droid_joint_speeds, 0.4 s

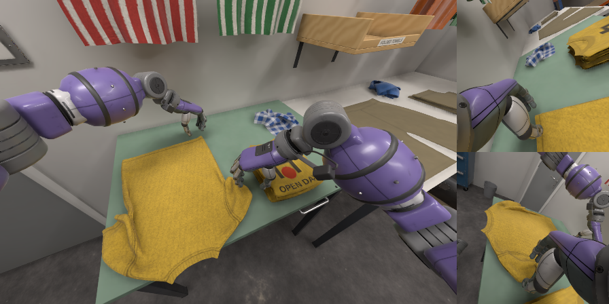R joints 74 39 -37 124 76 -87 -14, 419 -63 883, 0 -1 -100, 21 98 -1, 43, tips 15 18 124, 21 76 125, 4 76 125, -13 77 121. L joints 119 34 -93 66 101 -49 -19, 672 127 871, 0 0 -100, -69 73 0, 37, tips 15 -21 124, 21 -73 125, 4 -73 125, -13 -74 121. Torso joints 349. Base. Head 0 45. Camera 190 0 1231, 71 0 -71, 0 -100 0

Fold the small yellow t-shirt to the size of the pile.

[-0.03, -0.02, -0.03, -0.03, -0.03, 0.03, -0.03, 0.55, 0.000, 0.000, 0.000, 0.000, 0.000, 0.000, 0.000, 0.000, 0.000, 0.000, 0.000, 0.000, 0.00, 0.00, 0.00, 0.00, 0.00, 0.00, 0.00, 0.61, 0.000, 0.000, 0.000, 0.000, 0.000, 0.000, 0.000, 0.000, 0.000, 0.000, 0.000, 0.000, 0.000, 0.000, 0.000, 0.000, 0.00, 0.00]
